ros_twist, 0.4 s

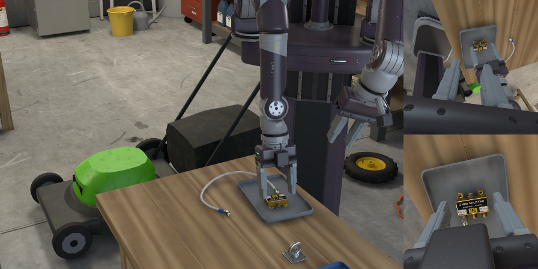R 460 -54 46, 20 11 -97, 50 -86 1, 69. L 523 90 245, -17 -36 -92, 30 -91 30, 34. Camera 1724 68 818, -87 -22 -43, -24 97 -2

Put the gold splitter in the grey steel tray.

right_twist: {linear: {x: -0.065, y: -0.020, z: 0.152}, angular: {x: 0.00, y: 0.00, z: 0.00}}
right_gripper: {position: 0.069}
left_twist: {linear: {x: 0.000, y: 0.000, z: 0.000}, angular: {x: 0.00, y: 0.00, z: 0.00}}
left_gripper: {position: 0.034}
